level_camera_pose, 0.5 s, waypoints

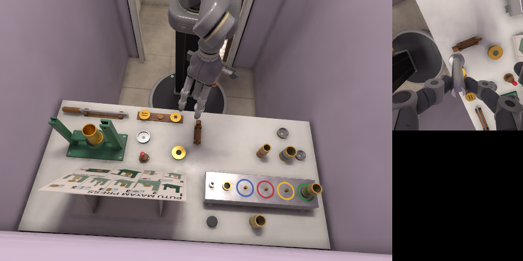R 77 687 478, 1 100 -1, -46 0 -89, 15, tips 0 -20 175, 30 94 176, 0 18 178, -30 95 176. Base. Camera 1771, 7 90 42, 100 -8 0
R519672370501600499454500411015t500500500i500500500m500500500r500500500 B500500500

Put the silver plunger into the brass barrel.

R471662367499600499460498408000t500525488m500460478
